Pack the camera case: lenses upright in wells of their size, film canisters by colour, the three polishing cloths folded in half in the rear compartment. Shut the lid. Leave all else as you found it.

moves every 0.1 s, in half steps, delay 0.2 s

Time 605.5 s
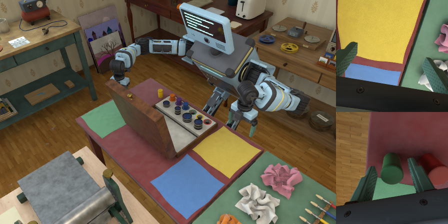C543 R409776596500600500593500463052e441728667 L569734474500600500565500424110e636713494

hold
R500500500500500500496
R500500500500500500496
hold
R500500500500500500496
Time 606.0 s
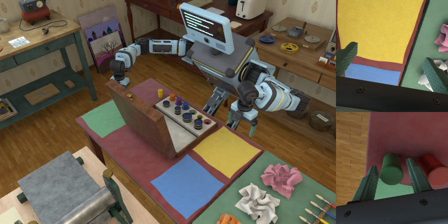C543 R410776596500600500593500463044e441728667 L569734474500600500565500424110e636713494

hold
R500500500500500500496
hold
R500500500500500500496
hold
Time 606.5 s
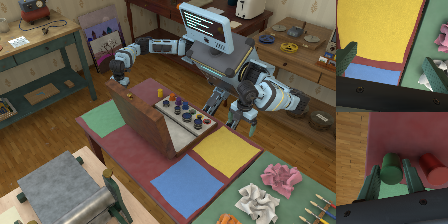C543 R410776596500600500593500463036e441728667 L569734474500600500565500424110e636713494

R500500500500500500496
hold
R500500500500500500496
hold
R500500500500500500505
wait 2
R500476500
R500450500e502472496
R500424500
R504410499
